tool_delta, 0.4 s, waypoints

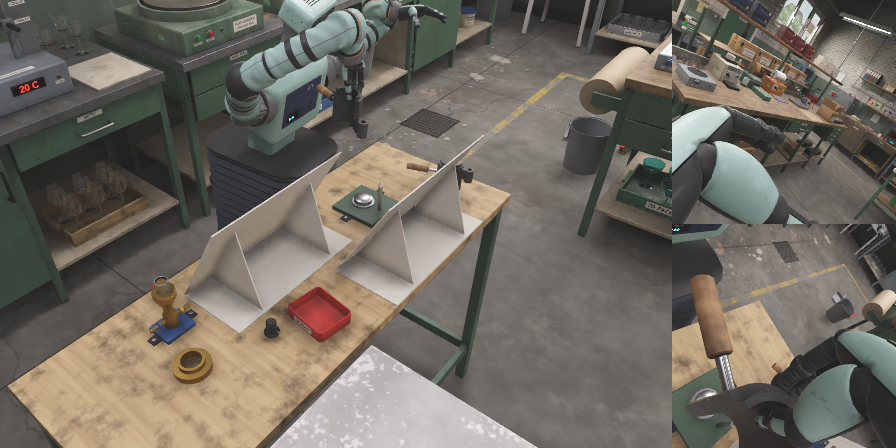R 36 627 1307, -6 99 -16, 41 17 89, 5, tips 14 29 104, 19 46 106, 3 46 106. L 292 610 1791, 49 20 -85, -87 6 -49, 81, tips 13 10 103, 18 -89 104, 3 -89 105. Base. Camera 1000, 0 62 79, 100 0 0

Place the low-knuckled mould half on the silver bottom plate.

R500500497500500500495t503535480i497476486m501489494 L500500500 B528590464
